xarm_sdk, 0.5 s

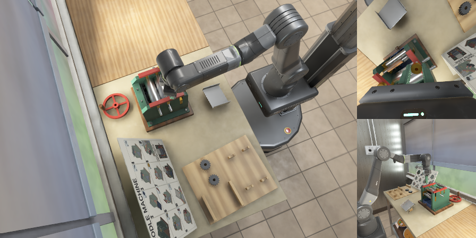R 621 -45 227, 1 0 -100, 51 86 0, 28. Base. Camera 729 362 1144, -9 -30 -95, -93 37 -3
arm.set_servo_cartesian([620.7, -44.6, 226.9, 180.0, 0.5, 149.3])
arm.set_gripper_position(220)
base.move(0.0, 0.0, 0.0)

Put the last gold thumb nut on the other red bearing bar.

arm.set_servo_cartesian([621.7, -43.1, 217.7, 179.9, 0.0, 149.3])
arm.set_gripper_position(1)
